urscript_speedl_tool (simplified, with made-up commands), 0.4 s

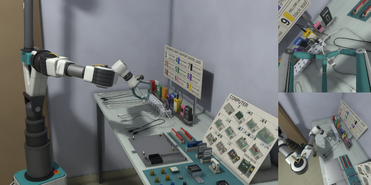R 80 683 1932, 65 75 11, -64 62 -45, 2, tips 0 -1 167, 10 6 168, -9 4 167. Base. Camera 796, 0 31 95, 100 -1 0

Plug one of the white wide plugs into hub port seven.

speedl(in_tool([-0.065, -0.126, 0.079, 0.63, 0.23, -0.07]), a=5)
rq_move(255)
set_thumb([0.000, 0.000, 0.000])
set_index([0.000, 0.000, 0.000])
set_middle([0.000, 0.000, 0.000])
set_base([0.000, 0.000, 0.000])
